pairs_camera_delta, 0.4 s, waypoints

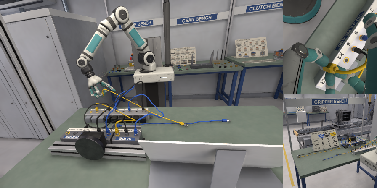R -271 12 901, 46 86 21, -40 41 -82, 11, tips 0 -16 133, 90 -29 145, 6 10 131, -7 10 130, -99 -32 141. Base. Camera 473, -11 -91 -41

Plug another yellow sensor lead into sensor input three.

position x=-65 y=+27 z=-25 rotation rx=-2.3 ry=+12.9 rz=-0.6 grip=-11 thumb thumb_x=+0 thumb_y=+11 thumb_z=-10 index index_x=+0 index_y=+0 index_z=+0 middle middle_x=+0 middle_y=-5 middle_z=-3 ring ring_x=-4 ring_y=-7 ring_z=-2 little little_x=-1 little_y=+0 little_z=-1 | base forward=+0 left=+0 turn_left=+0.0
